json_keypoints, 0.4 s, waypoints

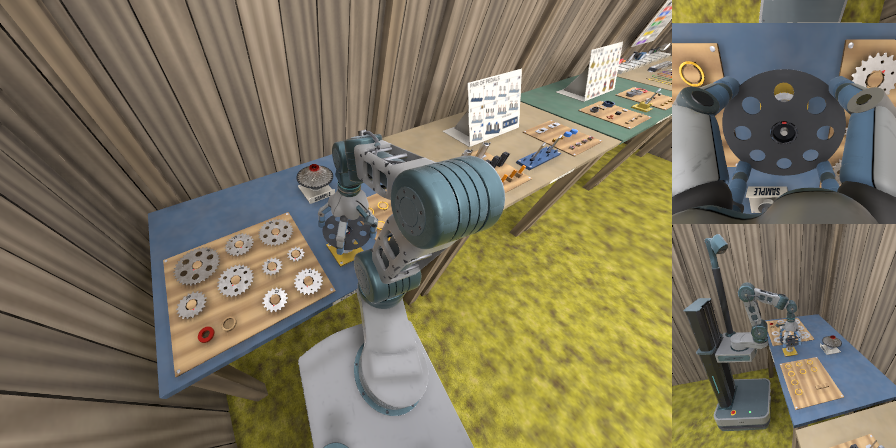R 439 -28 113, 0 0 -100, 54 84 0, 143, tips 0 -81 158, 81 0 158, 0 81 158, -81 0 158. Base. Camera 14 140 673, 62 -19 -76, -30 -95 0
{"arm": {"points": [438.4, -28.0, 232.9, 394.5, -96.5, 112.8, 482.6, 40.5, 112.9], "thumb": [0.0, -81.0, 157.8], "index": [81.2, 0.0, 158.3], "middle": [0.0, 80.9, 158.4], "ring": [-80.8, 0.0, 158.5]}, "base": [0.0, 0.0, 0.000]}

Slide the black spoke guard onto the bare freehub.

{"arm": {"points": [438.2, -28.0, 212.3, 398.3, -90.2, 92.2, 478.5, 34.2, 92.3], "thumb": [0.0, -76.5, 158.6], "index": [74.1, 0.0, 159.6], "middle": [0.0, 74.0, 159.7], "ring": [-74.0, 0.0, 159.7]}}
